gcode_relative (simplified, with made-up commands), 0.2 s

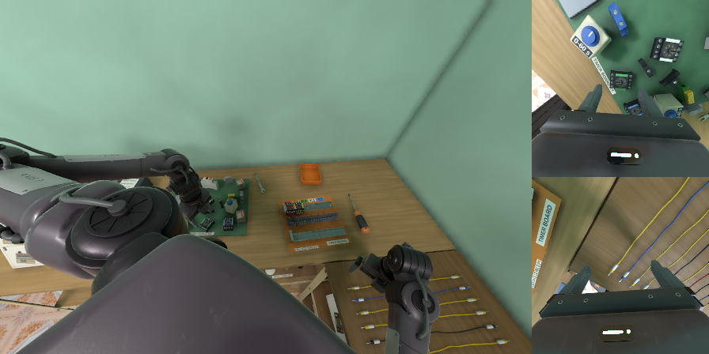R 431 -102 60, 0 0 -100, 0 -100 0, 110. L 195 477 86, 0 0 -100, 97 25 0, 65. Base. Head 43 48. Camera 110 56 712, 49 45 -75, 68 -73 0

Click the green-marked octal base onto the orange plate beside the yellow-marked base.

T2 G91 G1 X0.3 Y0.1 Z-27.0
